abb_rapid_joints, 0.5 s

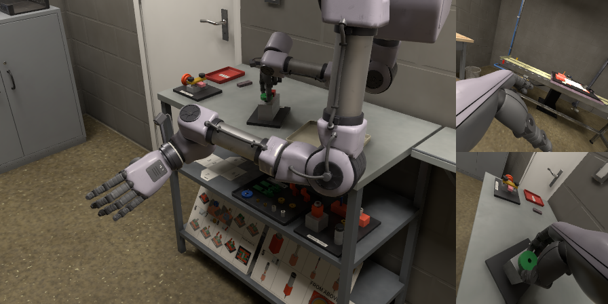R joints 1 4 93 -27 -73 59, 452 -376 102, 0 1 -100, 57 -82 -1, 35, tips 15 21 124, 23 71 126, 5 70 125, -12 41 57, -27 39 53. L joints -6 9 107 126 66 -47, 491 392 176, 81 27 -51, 24 -96 -13, 96, tips 15 12 123, 26 -105 124, 5 -106 125, -16 -106 122, -40 -102 103. Torso joints 647. Base. Camera -154 1020 734, 42 -76 -49, -89 -46 -4
T_ROB_R: MoveAbsJ [0.5,3.9,93.3,-26.6,-73.5,59.1], vmax, fine, tool0;
T_ROB_R: g_MoveTo 34.8;
T_ROB_R: Set_thumb [14.8,21.0,124.4];
T_ROB_R: Set_index [22.7,71.3,125.8];
T_ROB_R: Set_middle [5.0,70.3,125.0];
T_ROB_R: Set_ring [-11.6,41.4,57.1];
T_ROB_R: Set_little [-27.4,38.7,53.0];
T_ROB_L: MoveAbsJ [-6.4,9.0,107.2,126.0,66.5,-47.3], vmax, fine, tool0;
T_ROB_L: g_MoveTo 96.0;
T_ROB_L: Set_thumb [15.0,12.0,123.1];
T_ROB_L: Set_index [25.9,-105.4,124.4];
T_ROB_L: Set_middle [5.0,-106.2,125.3];
T_ROB_L: Set_ring [-16.1,-106.4,121.7];
T_ROB_L: Set_little [-39.7,-102.0,103.2];
Set_torso [647.2];
Set_base [0.0,0.0,0.0];

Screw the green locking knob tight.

T_ROB_R: MoveAbsJ [20.2,0.5,67.5,-31.9,-106.4,116.7], vmax, fine, tool0;
T_ROB_R: g_MoveTo 19.3;
T_ROB_R: Set_thumb [17.8,42.5,118.9];
T_ROB_R: Set_index [21.6,60.1,122.8];
T_ROB_R: Set_middle [5.0,62.6,122.7];
T_ROB_R: Set_ring [-11.5,41.8,56.0];
T_ROB_R: Set_little [-27.4,39.6,51.3];
T_ROB_L: MoveAbsJ [-6.3,8.9,107.2,126.1,66.4,-47.3], vmax, fine, tool0;
Set_base [0.2,0.0,0.0];
